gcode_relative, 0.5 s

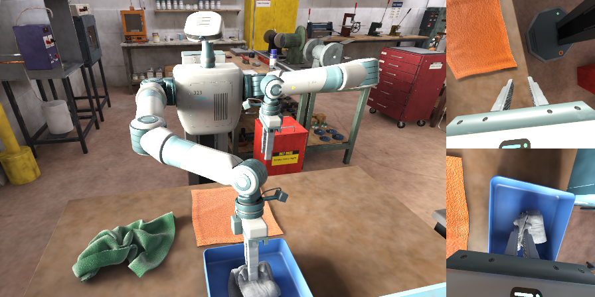R 817 -2 899, 27 0 -96, 96 -1 27, 11. L 399 172 992, 0 0 -100, -100 8 0, 40. Base. Camera 1228 -156 1499, -86 16 -49, 19 98 0

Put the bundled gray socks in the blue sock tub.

T1 G91 G1 X-3.7 Y-0.2 Z3.7 A0.0 B1.3 C-0.2 S26.2
